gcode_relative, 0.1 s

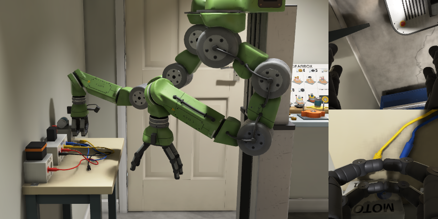R 582 -397 36, -1 0 -100, 5 100 0, 0, tips 18 -6 130, 18 7 130, -18 6 131, -18 -6 131. L 257 113 76, 4 -9 -100, -93 35 -7, 126, tips 18 74 147, 18 -74 147, -18 -74 147, -18 74 147. Base. Camera 282 1348 550, -4 -97 -22, -100 4 1

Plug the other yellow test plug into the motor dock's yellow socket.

T1 G91 G1 X-1.0 Y0.3 Z1.9 A-0.5 B-1.6 C-1.0 S0.0
T1 M100 (thumb) 0.0 -2.8 0.9
T1 M100 (index) 0.0 2.2 0.9
T1 M100 (middle) 0.0 2.4 0.8
T1 M100 (ring) 0.0 -2.4 0.8
